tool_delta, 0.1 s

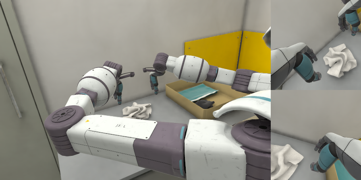R 82 581 1184, -1 100 -1, -11 1 99, 52, tips 21 22 153, 30 94 155, 6 94 155. L -145 547 1026, 0 100 0, 21 0 -98, 50, tips 22 -23 153, 29 -93 155, 6 -93 155. Base. Camera 704, -4 44 90, 100 8 0

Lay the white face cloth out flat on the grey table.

R539493517499500505501t500500500i500500500m500500500 L457505513500500503501t500500500i500501500m500501500 B500500500
